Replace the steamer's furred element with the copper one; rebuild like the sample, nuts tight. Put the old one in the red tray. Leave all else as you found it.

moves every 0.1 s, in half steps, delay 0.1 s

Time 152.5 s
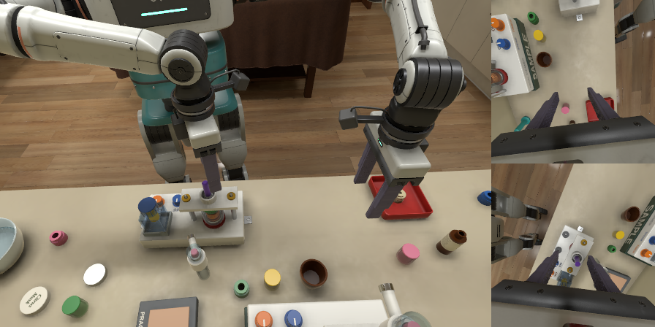C549 R477613341501600500539500408072e402533345 L557619326500600500497500600072e564539400

R521500539500422502500
R519536533500422500500
R515566526500428500500e520536497
R511586520502432500500e520544497
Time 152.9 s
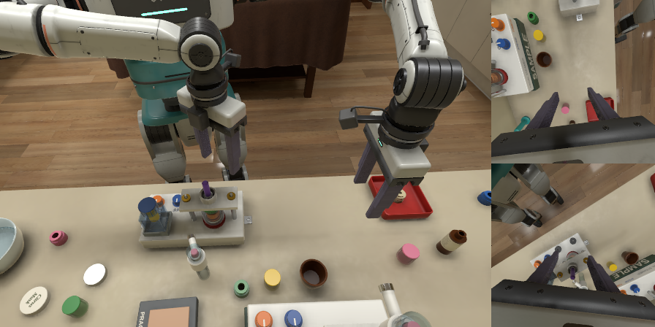C549 R481616349500600500583500445072e407535345 L557619326500600500497500600072e564539400

R508596512502442500500
R504600506500456500500
R502590504498472500500
R500568502500486498500
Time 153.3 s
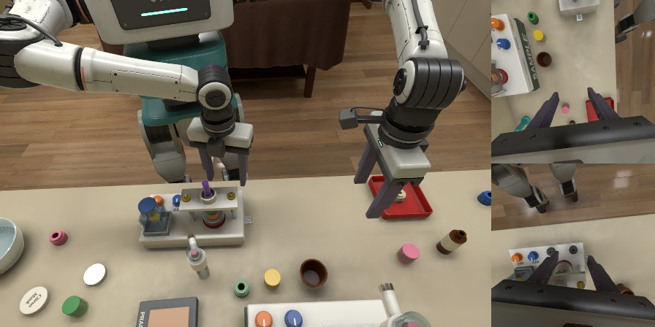C549 R483637352499600500598501481072e411546345 L557619326500600500497500600072e564539400

R500544500500494498500
R500526498
R500514500
hold
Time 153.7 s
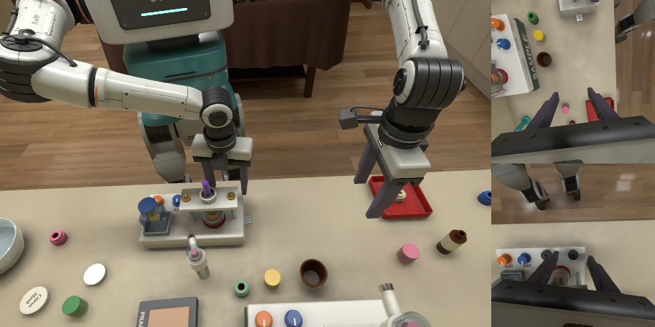C549 R483646352500600500599500485072e412552345 L557619326500600500497500600072e564539400

R500500500
hold
hold
R500510500500500500468
R500520500
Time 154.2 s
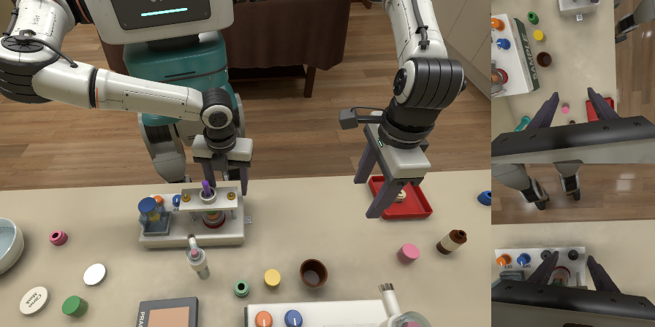C549 R483647352500600500599500485072e412553345 L557619326500600500497500600072e564539400

R500526500
R500526500
R500522500
R500514500
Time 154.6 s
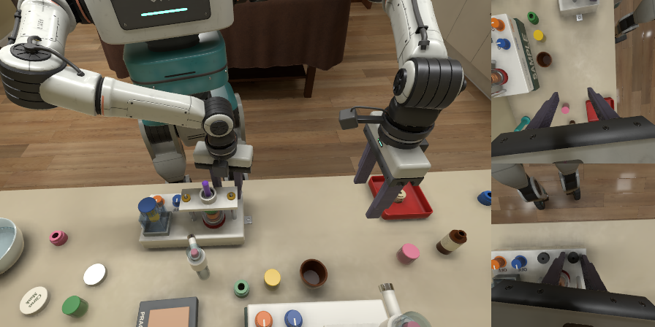C549 R483652352500600500599500485040e413556345 L557619326500600500497500600072e564539400

hold
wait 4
R500500500500500500460
hold
R502502500
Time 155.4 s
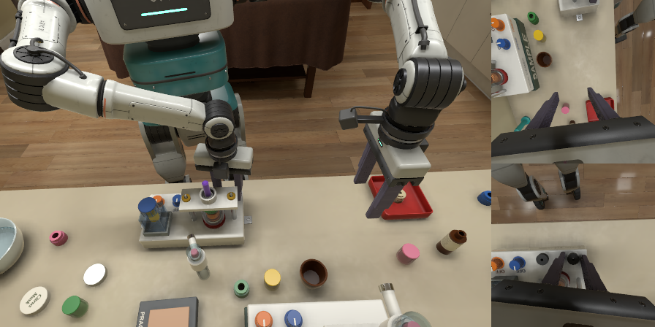C549 R483653352500600500599500485040e414557346 L557619326500600500497500600072e564539400

hold
hold
hold
R500496500
R500484500
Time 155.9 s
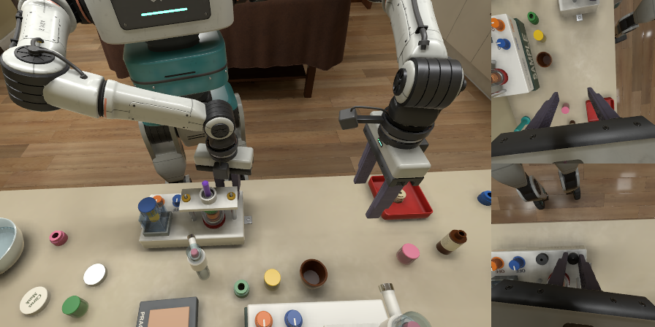C549 R483653352500600500599500485027e414557346 L557619326500600500497500600072e564539400

R500464500500498500500
R500440500500494502500
R500420494500480502500
R500410490500462500500
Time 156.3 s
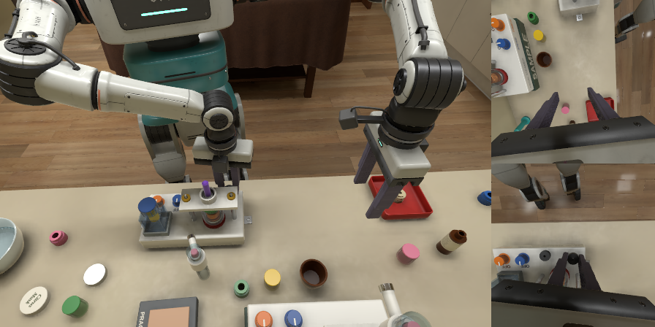C549 R483646352500600500599500487027e413552345 L557619326500600500497500600072e564539400

R502414484500448500500
R505422478500436502500
R507434468500428502500
R509446456500424500500
